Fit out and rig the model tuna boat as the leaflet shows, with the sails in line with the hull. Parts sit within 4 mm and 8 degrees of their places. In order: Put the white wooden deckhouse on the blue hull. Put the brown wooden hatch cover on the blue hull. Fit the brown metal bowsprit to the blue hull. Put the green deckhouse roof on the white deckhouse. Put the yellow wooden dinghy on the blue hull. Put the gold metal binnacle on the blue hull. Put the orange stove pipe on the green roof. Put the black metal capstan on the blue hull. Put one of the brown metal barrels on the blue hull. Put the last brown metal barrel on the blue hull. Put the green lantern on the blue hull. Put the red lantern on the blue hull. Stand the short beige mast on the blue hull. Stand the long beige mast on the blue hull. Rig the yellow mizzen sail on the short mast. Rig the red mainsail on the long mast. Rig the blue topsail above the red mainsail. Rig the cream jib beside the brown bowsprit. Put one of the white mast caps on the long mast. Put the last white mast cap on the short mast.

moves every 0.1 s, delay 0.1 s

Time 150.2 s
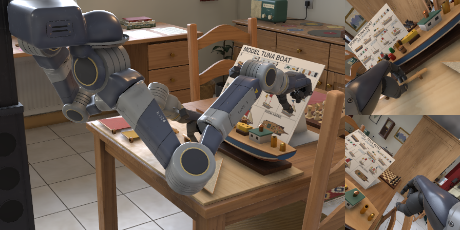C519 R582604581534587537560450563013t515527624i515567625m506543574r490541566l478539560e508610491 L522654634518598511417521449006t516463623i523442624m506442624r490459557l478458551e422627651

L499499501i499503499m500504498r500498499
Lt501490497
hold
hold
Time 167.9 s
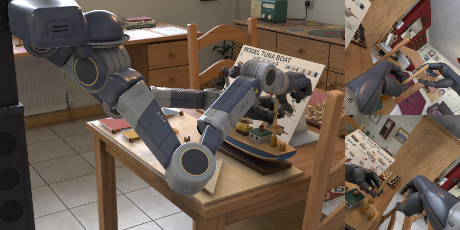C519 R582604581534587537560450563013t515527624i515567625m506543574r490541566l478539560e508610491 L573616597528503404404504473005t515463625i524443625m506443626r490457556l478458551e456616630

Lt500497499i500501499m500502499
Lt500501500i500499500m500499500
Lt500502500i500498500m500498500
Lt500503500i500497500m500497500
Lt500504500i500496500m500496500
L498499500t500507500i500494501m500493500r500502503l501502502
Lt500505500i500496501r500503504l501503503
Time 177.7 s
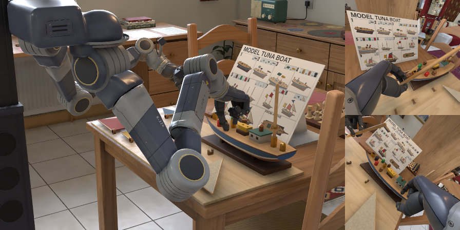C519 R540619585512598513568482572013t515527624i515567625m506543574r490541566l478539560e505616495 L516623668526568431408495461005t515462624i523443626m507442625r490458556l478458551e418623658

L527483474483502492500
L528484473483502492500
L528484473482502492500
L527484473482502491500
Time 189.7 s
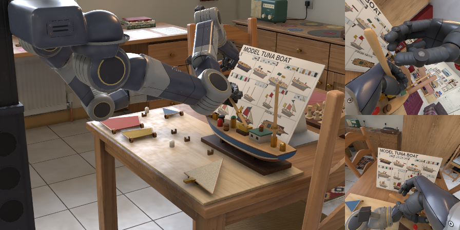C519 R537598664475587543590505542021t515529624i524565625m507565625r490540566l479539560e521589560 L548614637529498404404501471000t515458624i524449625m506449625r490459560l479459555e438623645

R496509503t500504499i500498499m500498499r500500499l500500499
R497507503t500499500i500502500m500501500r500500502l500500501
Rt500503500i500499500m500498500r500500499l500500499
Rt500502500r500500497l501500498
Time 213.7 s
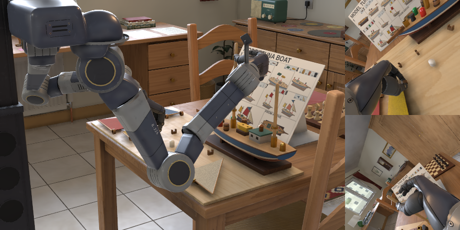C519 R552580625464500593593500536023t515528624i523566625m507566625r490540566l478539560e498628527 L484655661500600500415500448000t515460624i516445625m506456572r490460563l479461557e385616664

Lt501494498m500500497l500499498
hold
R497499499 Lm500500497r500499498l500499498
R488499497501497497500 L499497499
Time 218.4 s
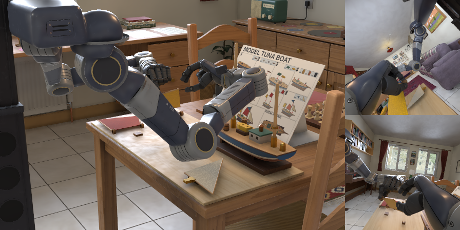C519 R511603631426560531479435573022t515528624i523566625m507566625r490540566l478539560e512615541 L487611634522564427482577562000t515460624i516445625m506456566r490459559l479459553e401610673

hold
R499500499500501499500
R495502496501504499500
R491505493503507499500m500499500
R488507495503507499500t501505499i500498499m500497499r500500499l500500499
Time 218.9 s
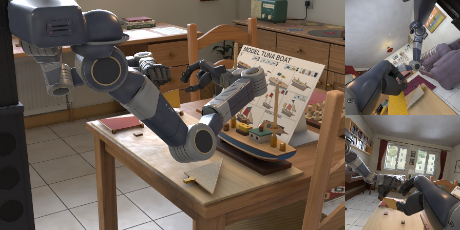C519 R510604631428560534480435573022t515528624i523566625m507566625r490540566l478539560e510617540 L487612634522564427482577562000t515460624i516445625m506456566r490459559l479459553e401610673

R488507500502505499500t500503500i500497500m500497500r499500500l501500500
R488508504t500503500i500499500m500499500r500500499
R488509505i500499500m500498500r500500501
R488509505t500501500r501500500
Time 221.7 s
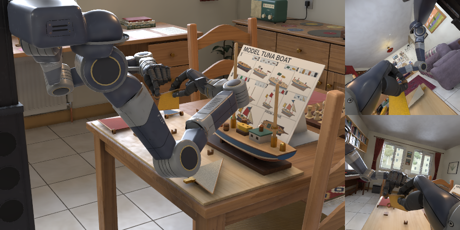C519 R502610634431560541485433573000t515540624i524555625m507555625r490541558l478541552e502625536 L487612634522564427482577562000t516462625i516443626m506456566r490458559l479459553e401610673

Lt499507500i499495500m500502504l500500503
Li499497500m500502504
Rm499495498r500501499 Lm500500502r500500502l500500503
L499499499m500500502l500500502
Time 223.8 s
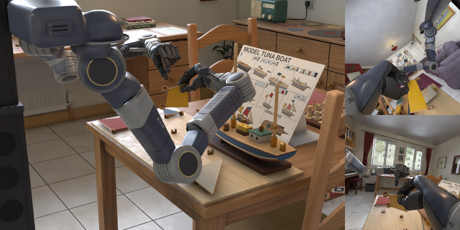C519 R509603624436562546498439579000t515540624i524555625m506555625r490542556l478542551e502626529 L497595645528564429477577560009t515471625i515436625m507457574r490460566l479460559e408600680

R526474467492515503500 L546492510500484500500
R527475469491515503500 L545506510500481500500
R527476471491515503500 L541518509500480500500
R529475473492515503500 L537526508501480499500e504514491
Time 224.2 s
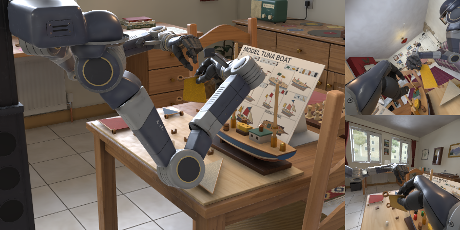C519 R521593611444565552520450584000t515540624i524555625m506555625r490542556l478542551e504624521 L518592650543564437463577553009t515471625i515436625m507457574r490460566l479460559e418599679

R531476475492515503500 L534531507501480499500e502516490
R533476477491515503500 L531531506500481500500e503516489
R534477479491515503500 L525525505500485500500e504513490
R536478481492515503500 L517518504501489500500
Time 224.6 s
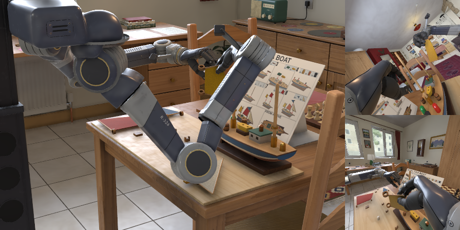C519 R535582600453569555542463583000t515540624i524555625m506555625r490542556l478542551e512617516 L534603654559564451450577540009t515471625i515436625m507457574r490460566l479460559e419605675

R537478483492515503500 L508510502
R538478485491515503500e522467490 L502503500500498499500
R539478486491516503500e521465491
R539479486492516503500e519465494
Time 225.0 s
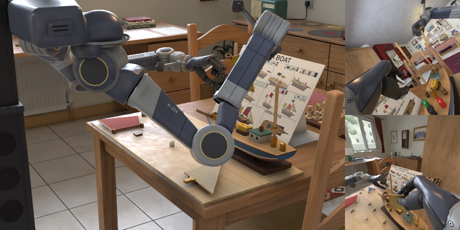C519 R552573592462574555562475575000t515540624i524555625m506555625r490542556l478542551e522604511 L539608655564564457446577536009t515471625i515436625m507457574r490460566l479460559e420607673

R539479486492515503500e517464496
R539479487491515502500
R537480488492515502500
R531484490493513502500
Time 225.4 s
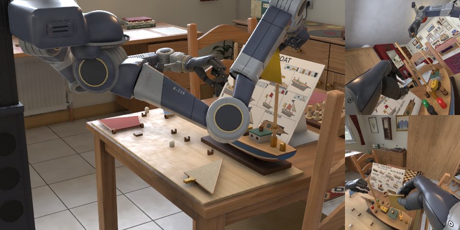C519 R571564586471580553578488561000t515540624i524555625m506555625r490542556l478542551e529588509 L539609655564564457447577536009t515471625i515436625m507457574r490460566l479460559e420608673

R519497493496508501500
R507508497498503500500
R501509499
hold
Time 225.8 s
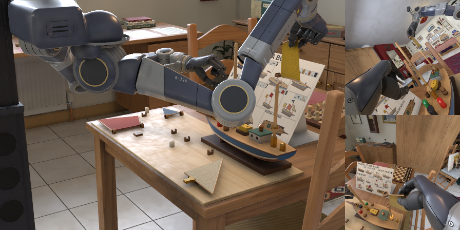C519 R580563583475583551586494551000t515540624i524555625m506555625r490542556l478542551e531581509 L539609655564564457447577536009t515471625i515436625m507457574r490460566l479460559e420608673

hold
R499499500500501500500
hold
hold
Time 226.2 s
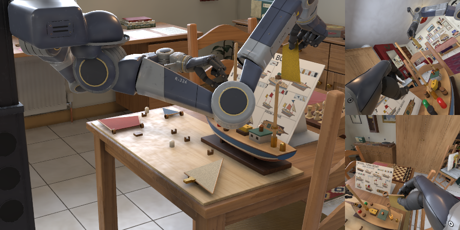C519 R580563583476583551586494551000t515540624i524555625m506555625r490542556l478542551e531582509 L539609655564564457447577536009t515471625i515436625m507457574r490460566l479460559e420608673

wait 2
R498499500 L498499500
R497499500
L498499500
L499499500
R499499500
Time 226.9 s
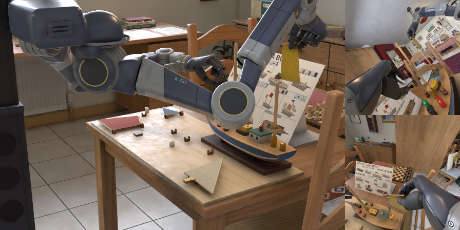C519 R580563583476583551586494550000t515540624i524555625m506555625r490542556l478542551e531582509 L539608655564564457447577536009t515471625i515436625m507457574r490460566l479460559e420608673

hold
R499501500
R499504500500499500500
R499506501
R500507501
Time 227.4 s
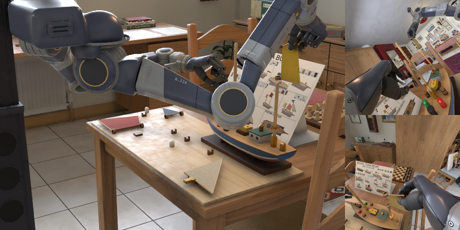C519 R580564583476583551586494551000t515540624i524555625m506555625r490542556l478542551e531582509 L539608655564564457447577536009t515471625i515436625m507457574r490460566l479460559e420608673

R499507500
R499506500
R499506500
R499507500
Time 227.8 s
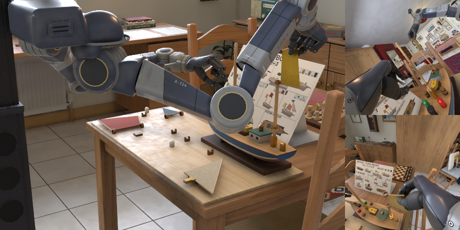C519 R580567584476583551586494551000t515540624i524555625m506555625r490542556l478542551e530585509 L539608655564564457447577536009t515471625i515436625m507457574r490460566l479460559e420608673

R499511499
R499519499
R499526499500500501500e493516496
R499530499
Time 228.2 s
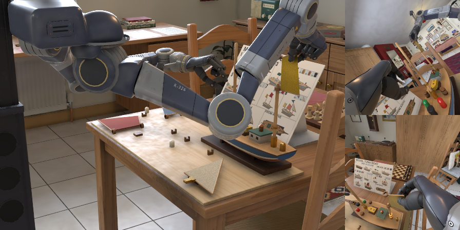C519 R581573584476583551586494551000t515540624i524555625m506555625r490542556l478542551e529589509 L539608655564564457447577536009t515471625i515436625m507457574r490460566l479460559e420608673

R499529500
R499526500t500510496r499501499
R499517500
R499507499
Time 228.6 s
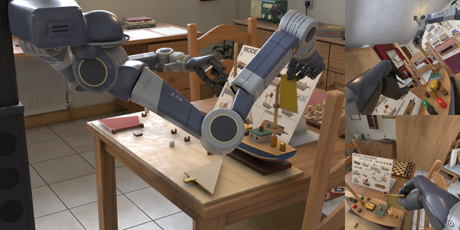C519 R581586584475582551586495551000t515540624i524555625m506555625r490543556l478542551e525597507 L539608655564564457447577536009t515471625i515436625m507457574r490460566l479460559e420608673

R499501499
hold
hold
hold
R498502500500501499500
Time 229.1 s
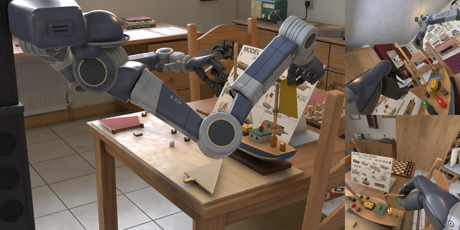C519 R581588583475582551586495551000t515540624i524555625m506555625r489543556l478542551e524598507 L539608655564564457447577536009t515471625i515436625m507457574r490460566l479460559e420608673

R497504501
R497505500500501499500
R498506500
R499507500
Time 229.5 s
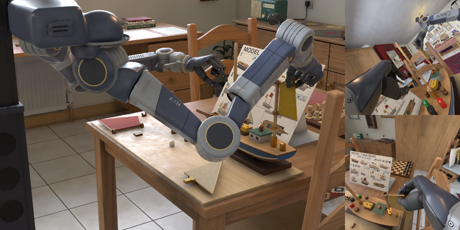C519 R580590583477583551586494550000t515540624i524555625m506555625r489543556l478542551e523600507 L539608655564564457447577536009t515471625i515436625m507457574r490460566l479460559e420608673

R499508500
R499513499
R499516499t502510497
R499514500
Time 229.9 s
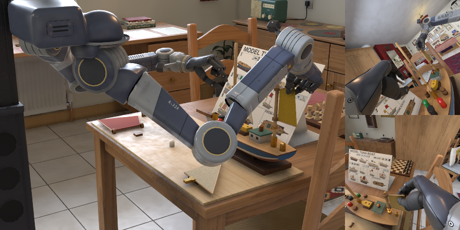C519 R580595583476583551586494550000t515540624i524555625m506555625r489543556l478542551e521603507 L539608655564564457447577536009t515471625i515436625m507457574r490460566l479460559e420608673

R499510500
hold
hold
R499499500
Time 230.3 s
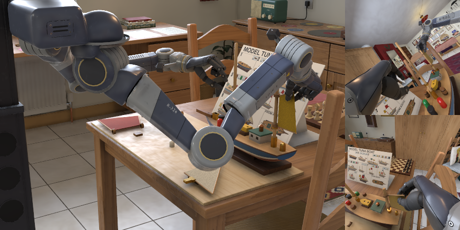C519 R580599584476583551586494550000t515540624i524555625m506555625r489543556l478542551e519606507 L539608655564564457447577536009t515471625i515436625m507457574r490460566l479460559e420608673

hold
hold
Rt501505498i499497499m500497499
Rt500501500i500499500m500499500
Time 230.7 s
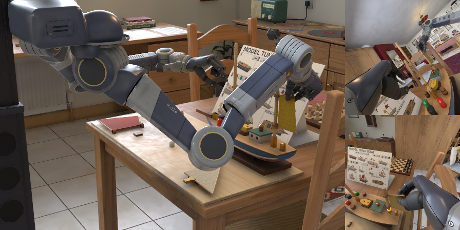C519 R580599584476583551586494550000t515540624i524555625m506555625r489543556l478542551e519606507 L539608655564564457447577536009t515471625i515436625m507457574r490460566l479460559e420608673

Rt500499500i500502500m500502500
Rt500498500i500503500m500503500
Rt500497500i500504500m500504500
Rt500492500i500507500m500507500r500499502l500499501
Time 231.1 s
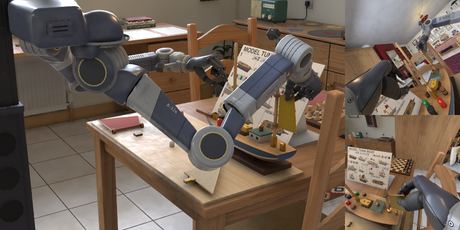C519 R580599584477583551586494550004t515538624i524557626m506557625r489543556l478542551e519606507 L539608655564564457447577536009t515471625i515436625m507457574r490460566l479460559e420608673

Ri500505500m500505500r501496503l501498505
Rr500499505l500499503
Rm500501500r500499503l501499505
Rr500501505l501499504
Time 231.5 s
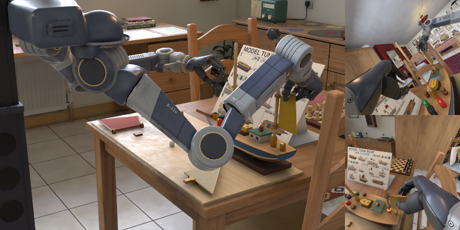C519 R580599584477583551586494550017t515531624i524563626m506563625r490541560l478540555e519606507 L539608655564564457447577536009t515471625i515436625m507457574r490460566l479460559e420608673

hold
Rr500501503l500499502
Rr500500502
Rl500500501
hold
R499497498r500499501 L494501502500498501500
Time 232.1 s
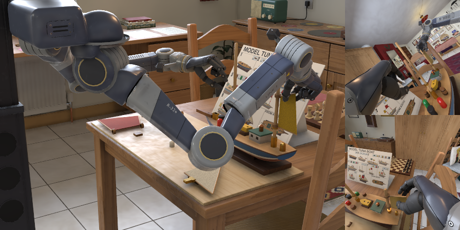C519 R580599584477583551586494550017t515530624i524563626m506563625r490541565l478539559e519606507 L539608655564564457447577536009t515471625i515436625m507457574r490460566l479460559e420608673

R500492494 L485506505500496504500
R502486491e505490494 L474511509500493506500
R503482489 L465515513500491508500
R503481488 L460517515500490509500i500499500e456500501
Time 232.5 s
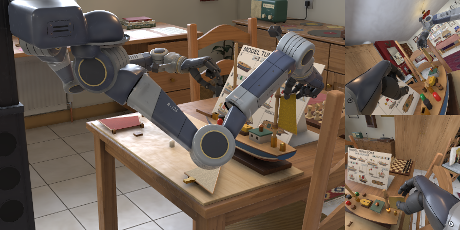C519 R581596582476583551586494550018t515530624i524563626m506563625r490540566l478539560e520604506 L533611658563567461441574532009t515471625i515436625m507457574r490460566l479460559e413609673

R504481488 L458519516500489510500e454496501
R503485491 L459519516501488511500
R501492496 L461518515501487512500
L464516514500487512500
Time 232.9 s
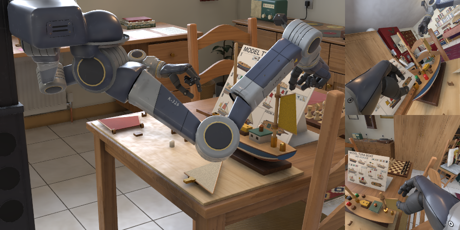C519 R583588577477583551586494550018t515530624i524563626m506563625r490540566l478539560e523599504 L516620665558576472426564521010t515471625i515435625m507456574r490460566l479460559e393609673

L467515513500487512500e467476505
L470514511500487512500t500501500
L472513510500486512500
L474512510500486512500
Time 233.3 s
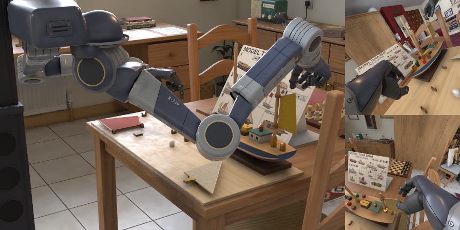C519 R583588577476583551586494550018t515530624i524563626m506563625r490540566l478539560e523598504 L501627672548586483413549504010t515471625i515435626m507456574r490460566l479460559e377599674

L476511509500487512500
L478510508500487513500
L478510508500486513500
L479510509500486512500
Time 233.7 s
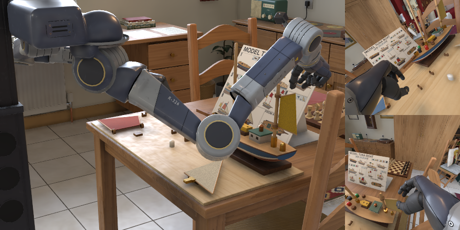C519 R583588577477583551586494550018t515530624i524563626m506563625r490540566l478539560e523598504 L490633676534594492407533486011t515472625i515435626m507456574r490460566l479460559e370585678

L479510509500486512500
L479510509501486512500
L479510509501486512500
L480510509500487512500
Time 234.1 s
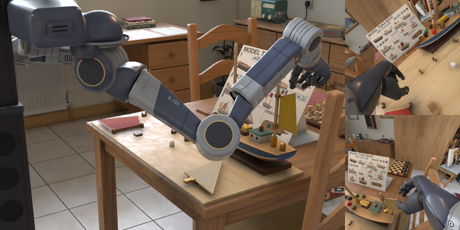C519 R583588577477583551586494550018t515530624i524563626m506563625r490540566l478539560e523598504 L480638680518598498407516466011t515472625i515435626m507456574r490460566l479460559e368587676

L480511508500487512500
L484514506501490509500
L491517503500494505500
L496514501e503504500
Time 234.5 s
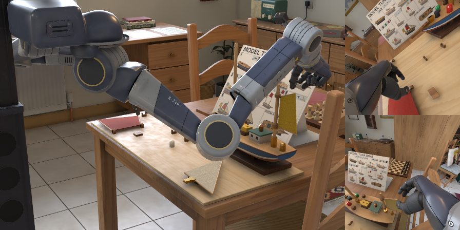C519 R583588577477583551586494550018t515530624i524563626m506563625r490540566l478539560e523598504 L472643684502600500414502450011t515472625i515435626m507456574r490460566l479460559e369588675

L498506500
hold
hold
hold
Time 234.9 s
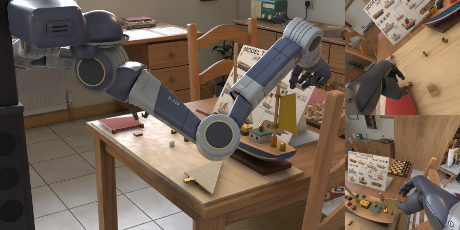C519 R583588577477583551586494550018t515530624i524563626m506563625r490540566l478539560e523598504 L471647685500600500415500448011t515472625i515435626m507456574r490460566l479460559e369589675

L501505499501500500500
L502510499t500499500i500501500
L501512499
L500511500
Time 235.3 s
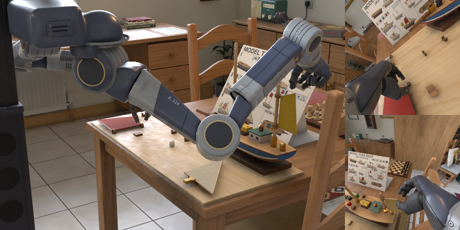C519 R583588577477583551586494550018t515530624i524563626m506563625r490540566l478539560e523598504 L471650684500600500415500448010t515471625i515435626m507456574r490460566l479460559e370591675

L499511499t500494499i500505499m500500499r500500499
L499511499t500499500i500501500m499500500r500500501
Lr500500501
L499502500m500500501
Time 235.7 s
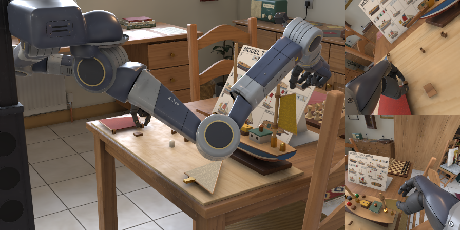C519 R583588577477583551586494550018t515530624i524563626m506563625r490540566l478539560e523598504 L471655684500600500415500448006t515468624i516438625m506457574r490460566l479460559e370594673

hold
Lt500495500i500505500
Lt500494500
Lt500494500i501506500
Lt500495500i501506500
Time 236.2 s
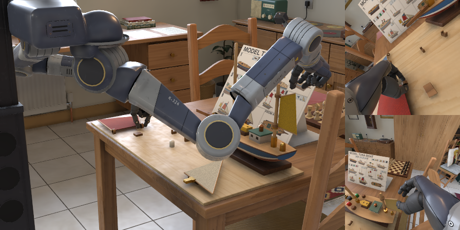C519 R583588577477583551586494550018t515530624i524563626m506563625r490540566l478539560e523598504 L471655684500600500415500448002t515466625i516441626m506457574r490460567l479460559e370595673

Lt500495500i501505500
Lt500495500i501506500
Lt500497499i500504499r500500499
Lt500493497i501508497m500500498r500500498l500500498
